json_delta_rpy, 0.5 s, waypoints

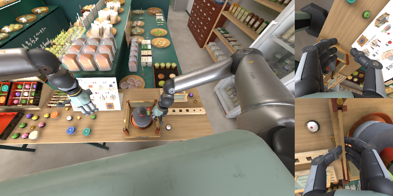R 384 -138 137, 2 12 -99, 17 98 13, 0, tips 0 -11 144, 23 7 146, 0 7 146, -23 7 146. L 447 251 307, -1 0 -100, 94 34 -1, 31, tips 0 25 145, 23 -24 146, 0 -24 146, -23 -23 146. Base. Camera 125 -13 808, 54 -11 -83, -19 -98 0

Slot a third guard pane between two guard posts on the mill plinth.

{"right": {"position": {"x": -0.4, "y": 0.1, "z": -0.7}, "rotation": {"roll": 0.1, "pitch": -0.1, "yaw": 0.0}, "grip": 0.07, "thumb": {"thumb_x": 0.0, "thumb_y": -6.2, "thumb_z": 0.5}, "index": {"index_x": 0.0, "index_y": 6.5, "index_z": 0.5}, "middle": {"middle_x": 0.0, "middle_y": 6.5, "middle_z": 0.5}, "ring": {"ring_x": 0.0, "ring_y": 6.5, "ring_z": 0.5}}, "left": {"position": {"x": 0.0, "y": 0.1, "z": 0.2}, "thumb": {"thumb_x": 0.0, "thumb_y": 0.2, "thumb_z": 0.0}, "index": {"index_x": 0.0, "index_y": -0.1, "index_z": -0.1}, "middle": {"middle_x": 0.0, "middle_y": -0.1, "middle_z": -0.1}, "ring": {"ring_x": 0.0, "ring_y": 0.6, "ring_z": 0.3}}, "base": {"forward": 0.1, "left": 0.0, "turn_left": 0.0}}
